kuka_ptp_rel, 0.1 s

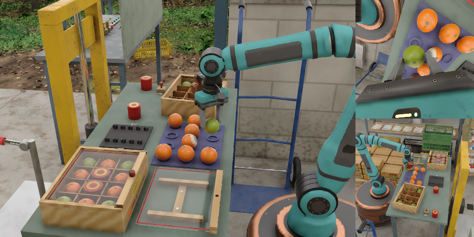R joints -6 -19 122 0 77 52, 455 45 916, 0 0 -100, 71 70 0, 55. Base. Camera 225 1265 1570, 25 -85 -46, -96 -27 -2

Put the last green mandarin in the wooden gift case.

PTP_REL {A1 3.29, A2 0.70, A3 -1.45, A4 0.00, A5 0.76, A6 -3.29}
GRIP(51.8)
